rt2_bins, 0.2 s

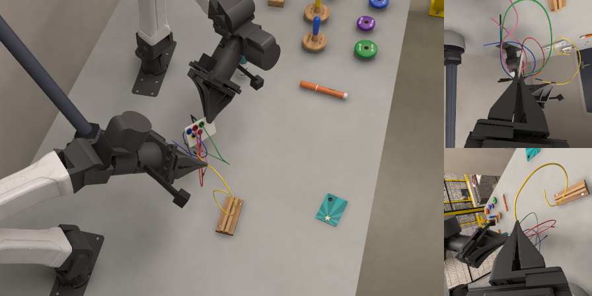R 306 -109 217, 58 58 -57, -16 -61 -78, 0. L 287 30 184, -36 -74 -57, 74 -60 31, 2. Camera 544 -771 1278, -16 55 -82, 97 23 -4

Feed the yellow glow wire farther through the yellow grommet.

0 125 127 137 130 134 133 255 128 128 128 128 128 128 255
